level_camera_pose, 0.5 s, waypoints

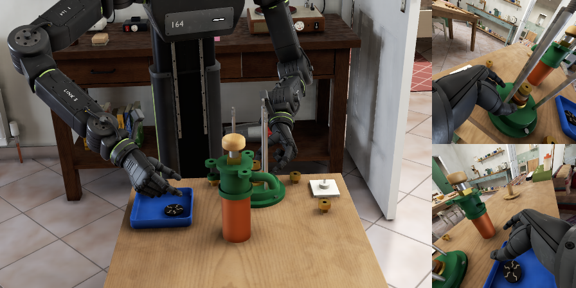R -107 561 992, 83 56 8, 9 1 -100, 35, tips 12 6 105, 12 72 106, 5 37 62, -9 34 56, -18 33 50. L 94 592 1125, -65 51 -57, -69 -8 72, 28, tips 14 -11 104, 12 -66 105, 5 -37 53, -9 -36 47, -18 -35 43. Base. Camera 649, -2 43 90, 100 4 0
R473640498583556508509501400035t500500500i500500500m500500500r500500500l500500500 L524648531435551443431492572028t500500500i500500500m500500500r500500500l500500500 B500500500

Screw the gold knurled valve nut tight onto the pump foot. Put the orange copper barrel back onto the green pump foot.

R477638490598521500501498400035t500501500m500500499 L536643526428528436436511576045t499512500i500487500m500500509r500502506l501501505
